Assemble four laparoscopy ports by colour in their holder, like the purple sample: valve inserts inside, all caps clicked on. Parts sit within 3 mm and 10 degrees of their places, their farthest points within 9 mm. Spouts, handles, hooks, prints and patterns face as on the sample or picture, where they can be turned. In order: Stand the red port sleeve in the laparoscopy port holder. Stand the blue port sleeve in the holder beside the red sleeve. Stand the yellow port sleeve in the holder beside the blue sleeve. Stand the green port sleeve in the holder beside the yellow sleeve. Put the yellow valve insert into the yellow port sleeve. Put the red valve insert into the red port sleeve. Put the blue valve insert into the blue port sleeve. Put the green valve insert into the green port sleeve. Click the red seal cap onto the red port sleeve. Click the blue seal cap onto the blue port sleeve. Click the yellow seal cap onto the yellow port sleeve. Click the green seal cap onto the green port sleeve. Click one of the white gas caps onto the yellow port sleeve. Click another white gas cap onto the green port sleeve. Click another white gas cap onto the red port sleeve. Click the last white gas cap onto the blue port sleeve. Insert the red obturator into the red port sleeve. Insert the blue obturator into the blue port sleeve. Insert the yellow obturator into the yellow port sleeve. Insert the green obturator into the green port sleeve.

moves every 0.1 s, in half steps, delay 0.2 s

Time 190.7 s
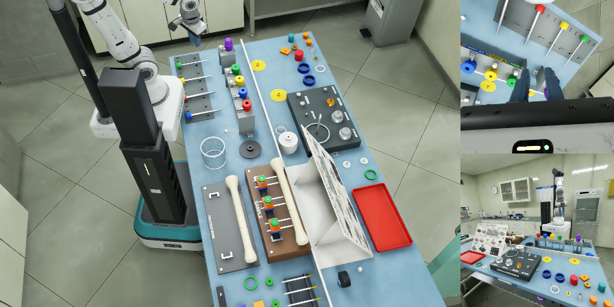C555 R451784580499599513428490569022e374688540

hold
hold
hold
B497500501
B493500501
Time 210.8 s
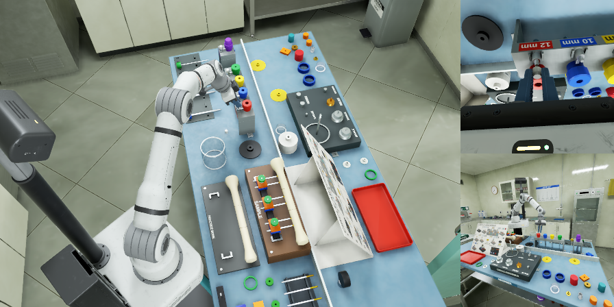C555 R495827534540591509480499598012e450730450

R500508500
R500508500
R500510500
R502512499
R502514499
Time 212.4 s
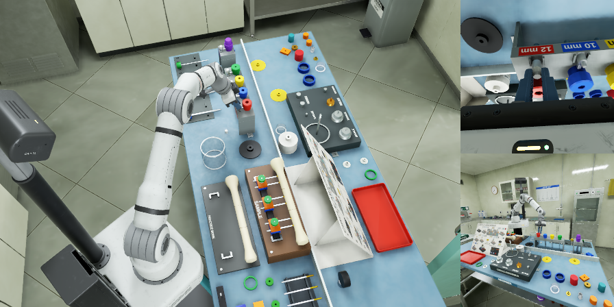C555 R495829534540591509480499598012e450732451

hold
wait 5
R499504498
R499508498
R500508500
R500504500500500500510
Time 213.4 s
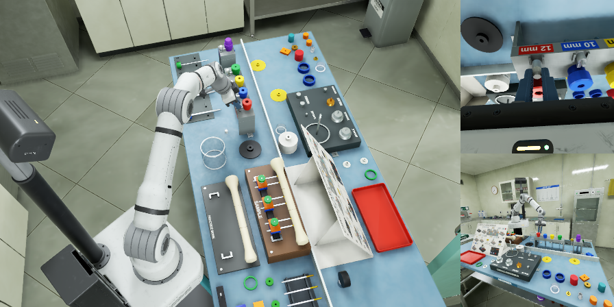C555 R495830534540591509480499598012e450732451

R500502500
hold
hold
hold
hold
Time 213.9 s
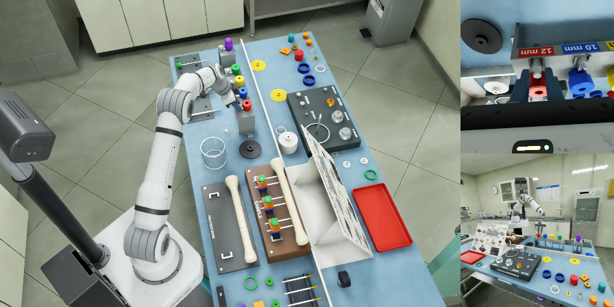C555 R495831534540591509480499598022e450732451

R497486499
R492472497
R485462496499500503500
R479466493498500505500
R472488489498500510500
R465520484496500515500
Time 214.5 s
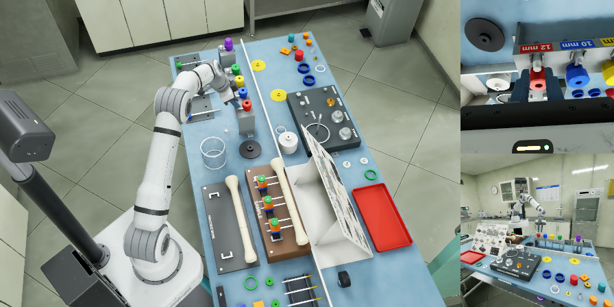C555 R493825534539592509480499598022e449730450

R460554482496502518500
R458576483496502520500
R462592483496500518500
R473594487497500513500
R482588491497500508500
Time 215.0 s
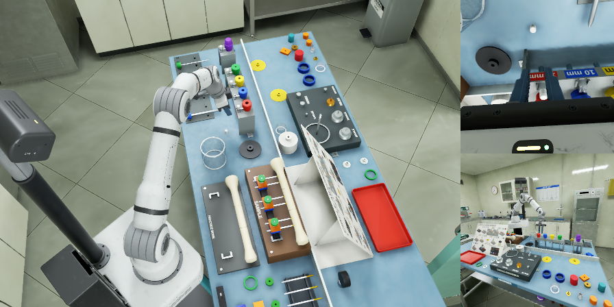C555 R483838530525597505480500598022e449732451

R491574496500500504500
R496550497
R498532496
hold
R500504500
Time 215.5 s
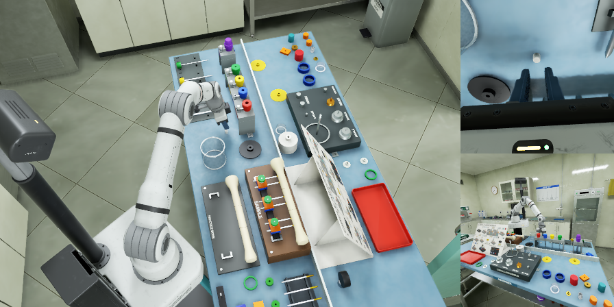C555 R481855528521598505481500598022e450740455

hold
R500500500
R500502500
R500510500
R500520500
R500532500
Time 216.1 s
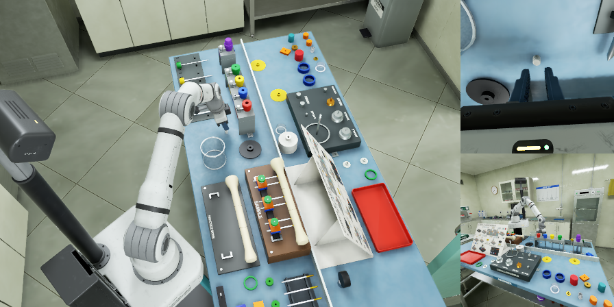C555 R481856528521598505480500598022e450741456

R500538500
R499532498
R499518498
R500508500
R500504500
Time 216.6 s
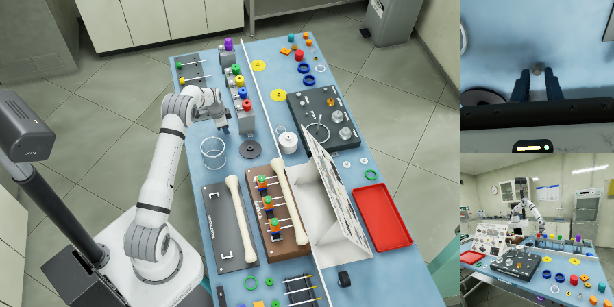C555 R481863528521598504480500598022e450746458

hold
R500500500500500500478
hold
hold
R500500500
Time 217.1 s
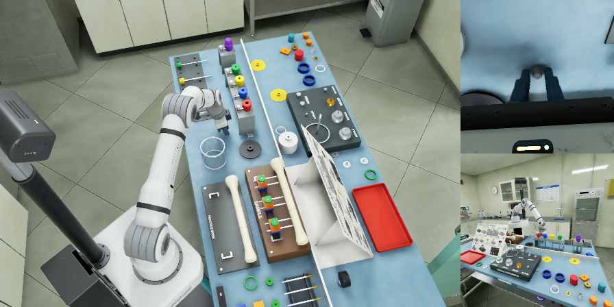C555 R481864528521598505480500598017e450747458

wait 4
R500502500
hold
hold
R500484500
R500464500
R501432502
R503412505
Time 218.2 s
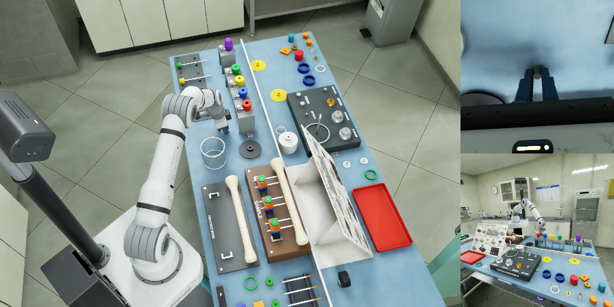C555 R481863529521598505480500598012e450744457

R507396514
R512394523
R519396538
R523404551
R531422567
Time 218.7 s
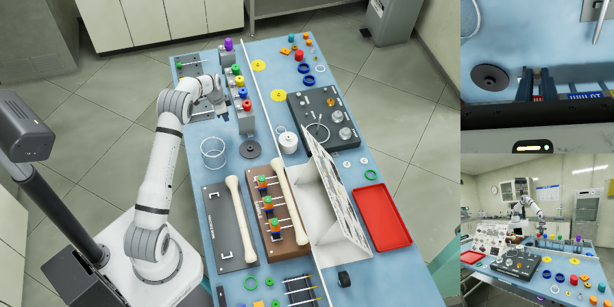C555 R482839532521598505480499598012e450734452

R534440577
R534466572
R527488558
R515510535
R506518517
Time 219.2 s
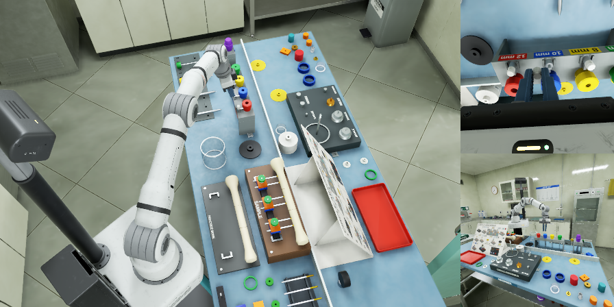C555 R490823549520598504481500598012e453751459

R503514505
hold
hold
R499500498
hold
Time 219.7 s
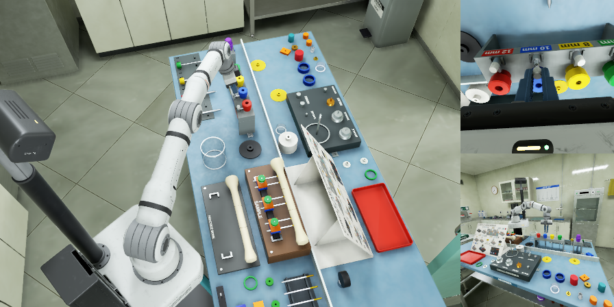C555 R492825552521598505480500598012e454757461

hold
R500506500
R500514500
R500516500
R500512500
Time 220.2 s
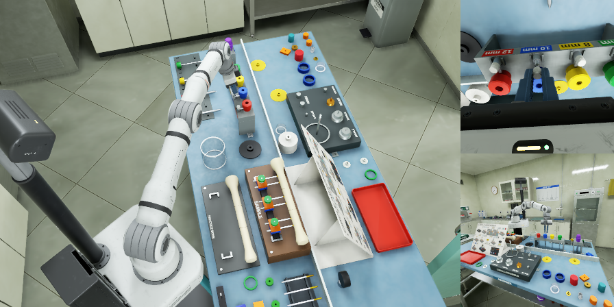C555 R492826552521598505480500598012e454757461

R499510498
R499508498
R500508500
R500510500
R500512500
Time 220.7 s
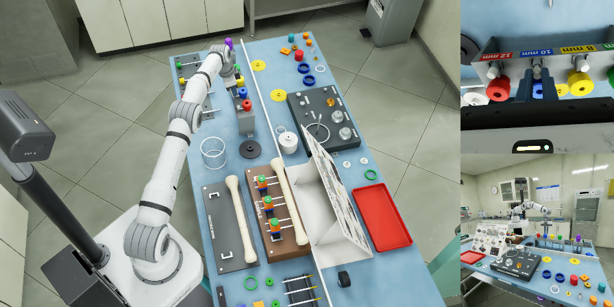C555 R492829552521598505480500598012e454758461

R500514500
R500512500
R500516500
hold
hold
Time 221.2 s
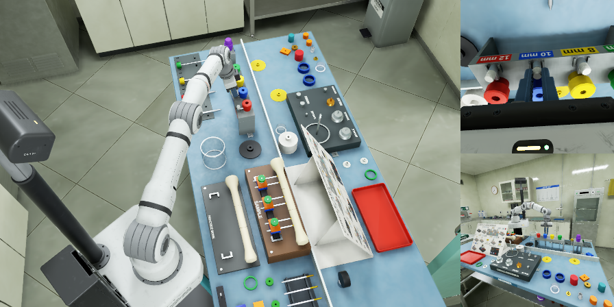C555 R492831552521598505480499598012e454759462

R500506500
R499498498
R499490498
R500484500
R500486500
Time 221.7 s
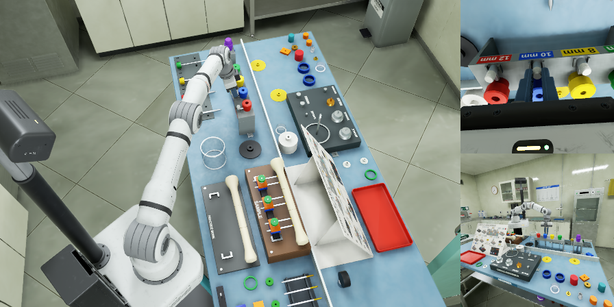C555 R492831552521598505480500598012e454759461

hold
hold
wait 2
R500504500
R500510500
R500510500
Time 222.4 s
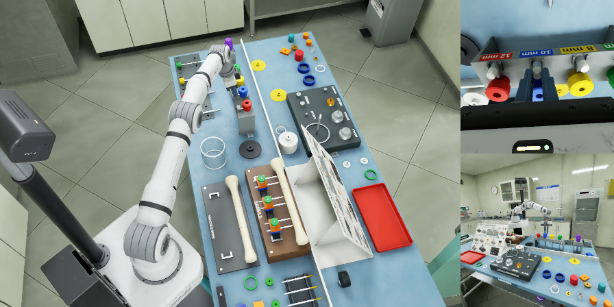C555 R492829552521598505480500598012e454758461

R500504500500498500510
R499500498
R499500498
hold
hold
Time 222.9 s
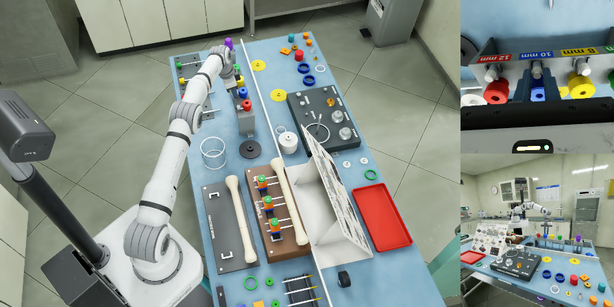C555 R492831552521598505480500598021e454758461

R500500500
hold
hold
R497484499
R497468495
R496462478496494500500
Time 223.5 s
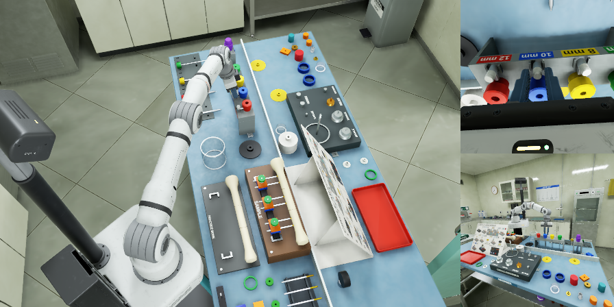C555 R492831552521598505480500598022e454758461

R496470453490488503500
R497480426483480506500
R498486403479474506519
R498490389475472508500
R497488386475470508500
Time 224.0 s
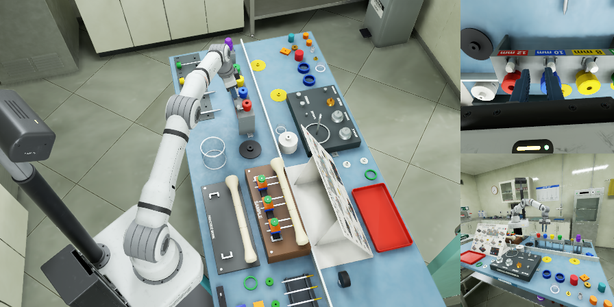C555 R491824541518598499469507595022e454741455

R497490386474470506500
R498488385474470506500
R498488385472470507500
R499488386473470509500
R499490386473470509500
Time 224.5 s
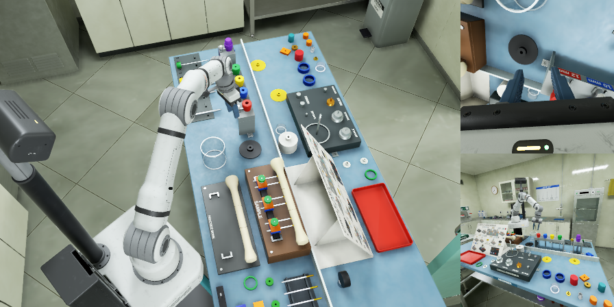C555 R490821512515597482445524580041e453723443

R499490386474470506500
R499488386474470506500
R499488386472470507500
R500488388472470507500
R501488390475470508500
